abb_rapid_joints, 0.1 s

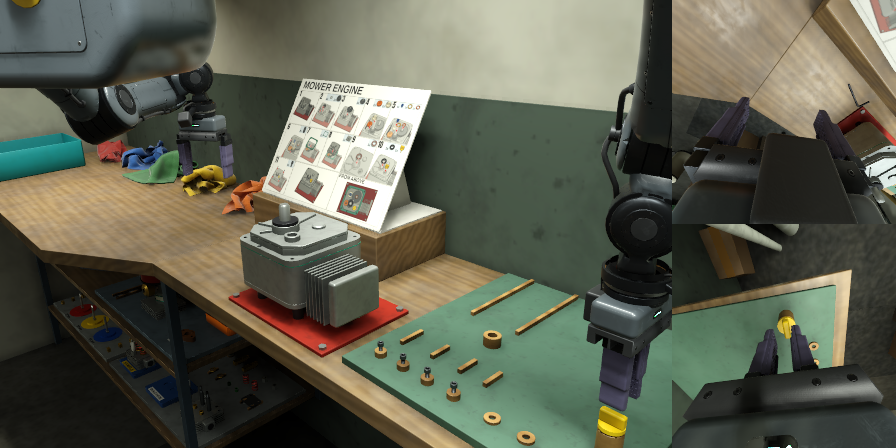R joints 74 108 -129 105 -36 -7 21, 120 -595 104, 0 0 -100, -87 49 0, 22. L joints 40 -7 25 59 -78 -112 61, 590 229 193, 0 0 -100, 0 -100 0, 94. Torso joints 656. Base. Camera -512 -499 521, 88 34 -34, 34 -94 -4
T_ROB_R: MoveAbsJ [74.2,107.8,-129.4,104.6,-35.9,-7.4,20.8], vmax, fine, tool0;
T_ROB_R: g_MoveTo 22.2;
T_ROB_L: MoveAbsJ [40.4,-6.9,25.2,58.8,-77.8,-111.5,61.2], vmax, fine, tool0;
T_ROB_L: g_MoveTo 94.0;
Set_torso [656.2];
Set_base [0.0,0.0,0.0];

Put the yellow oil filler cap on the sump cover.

T_ROB_R: MoveAbsJ [71.6,106.6,-129.2,104.9,-32.9,-8.2,22.3], vmax, fine, tool0;
T_ROB_L: MoveAbsJ [40.5,-7.0,25.4,58.9,-77.8,-111.8,61.0], vmax, fine, tool0;
Set_torso [655.4];
Set_base [0.0,-0.1,0.0];
